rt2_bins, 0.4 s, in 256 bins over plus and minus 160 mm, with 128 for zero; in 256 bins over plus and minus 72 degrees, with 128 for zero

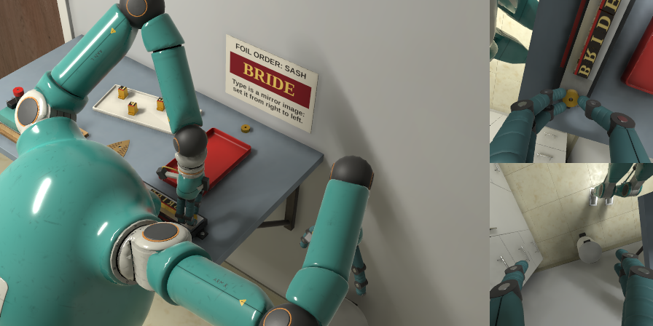R 352 -396 220, 0 0 -100, 0 100 0, 126, tips 0 -75 146, 12 74 147, -12 74 147. L 281 -3 54, -1 1 -100, 84 54 -1, 16, tips 0 18 146, 12 -16 147, -12 -15 146. Base. Camera -277 -888 1207, 46 57 -68, 79 -61 3

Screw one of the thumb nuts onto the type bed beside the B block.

0 128 128 128 128 128 128 0 128 128 128 128 128 128 128 128 128 128 127 129 127 128 48 253 128 128 128 128 128 128 128 128 128 128 128 128
